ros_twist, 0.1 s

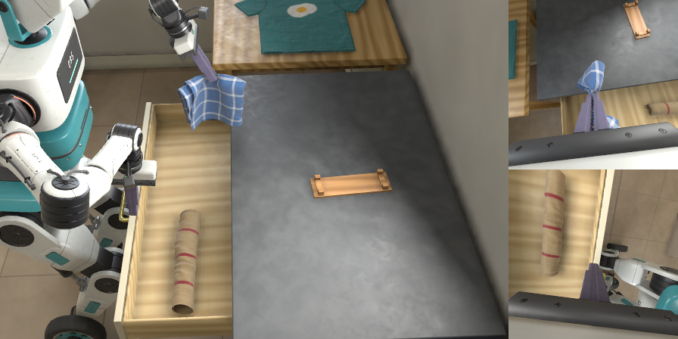R 276 -205 794, -10 -1 -100, -100 -1 10, 0. L 481 151 958, 42 0 -91, 1 -100 0, 3. Base. Camera 600 -1196 1962, 0 70 -72, 100 -1 -1

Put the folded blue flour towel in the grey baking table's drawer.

right_twist: {linear: {x: -0.201, y: 0.167, z: -0.021}, angular: {x: -0.02, y: 0.29, z: 0.00}}
right_gripper: {position: 0.000}
left_twist: {linear: {x: -0.227, y: 0.128, z: -0.028}, angular: {x: 0.00, y: 0.00, z: 0.00}}
left_gripper: {position: 0.000}
cmd_vel: {linear: {x: 0.000, y: 0.000}, angular: {z: 0.00}}
